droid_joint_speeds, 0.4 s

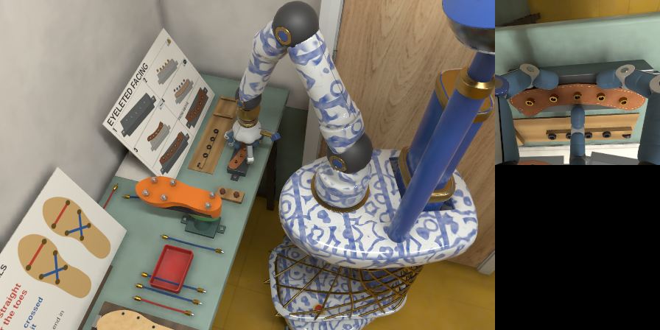R joints 44 26 1 135 0 15 -77, 306 -222 28, 4 -3 -100, 82 57 2, 48, tips 0 -31 133, 28 15 133, -28 16 134. Torso joints 528. Base. Camera 328 662 1178, -1 -58 -81, -100 7 -3

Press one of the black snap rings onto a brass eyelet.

[0.00, -0.09, 0.00, -0.01, 0.00, 0.10, 0.00, 0.65, 0.000, 0.000, 0.000, 0.000, 0.000, 0.000, 0.000, 0.000, 0.000, 0.000, 0.000, 0.000, 0.000]
